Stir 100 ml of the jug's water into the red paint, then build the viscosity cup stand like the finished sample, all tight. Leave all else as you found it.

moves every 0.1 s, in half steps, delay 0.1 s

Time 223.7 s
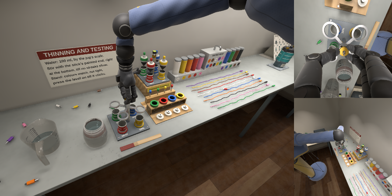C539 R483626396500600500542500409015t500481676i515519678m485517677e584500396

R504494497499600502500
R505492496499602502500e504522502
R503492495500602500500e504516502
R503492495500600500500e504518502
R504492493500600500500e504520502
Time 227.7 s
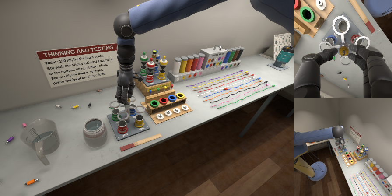C539 R484626396500600500479500402032t500472676i515526678m485527678e581490394

R497496496500400500500e485478494
R497496496503402499500
R497496496503402499500
R498498495501400498500e483478493
R498496495501400498500
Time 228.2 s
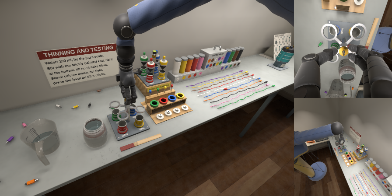C539 R483626396500600500565500424032t500472676i515526678m485527678e577483392

R500496496501400498500
R500496496500400500500e484476491
R498496495500398500500
R501496494501396498500
R503496495501396498500e479474489
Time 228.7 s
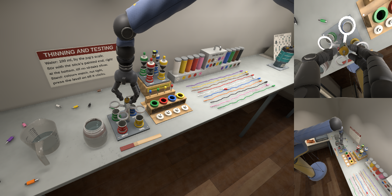C539 R483626395500600500600500507032t500472676i515526678m485527678e573476389

R500496496501396498500
R500496496501396498500
R503496495501398498500e482474488
R503496495500400500500
R504496497500408500500e502504501
